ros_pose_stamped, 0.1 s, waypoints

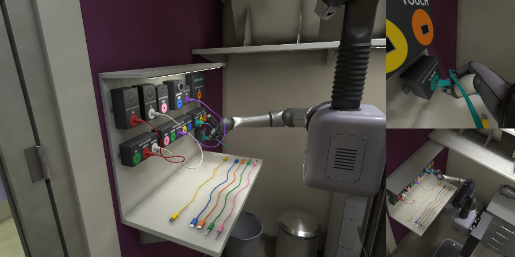R 596 -442 106, 75 -1 -66, -9 -99 -9, 2, tips 10 29 104, 14 50 106, 6 38 53, -8 36 47. Base. Camera 143 675 534, 42 -86 -30, -90 -43 -4
pose: {position: {x: 0.5960, y: -0.4418, z: 0.1065}, orientation: {x: -0.909, y: 0.058, z: -0.412, w: 0.021}}
gripper: {position: 0.0021}
thumb: {thumb_x: 0.0101, thumb_y: 0.0290, thumb_z: 0.1044}
index: {index_x: 0.0141, index_y: 0.0497, index_z: 0.1062}
middle: {middle_x: 0.0058, middle_y: 0.0377, middle_z: 0.0527}
ring: {ring_x: -0.0085, ring_y: 0.0363, ring_z: 0.0467}
base: {forward: 0.0000, left: 0.0000, turn_left: 0.000}

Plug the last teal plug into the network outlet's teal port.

pose: {position: {x: 0.6050, y: -0.4391, z: 0.1070}, orientation: {x: -0.907, y: 0.069, z: -0.416, w: 0.002}}
gripper: {position: 0.0000}
thumb: {thumb_x: 0.0159, thumb_y: 0.0557, thumb_z: 0.0924}
index: {index_x: 0.0189, index_y: 0.0208, index_z: 0.0915}
middle: {middle_x: 0.0057, middle_y: 0.0377, middle_z: 0.0533}
ring: {ring_x: -0.0084, ring_y: 0.0358, ring_z: 0.0473}
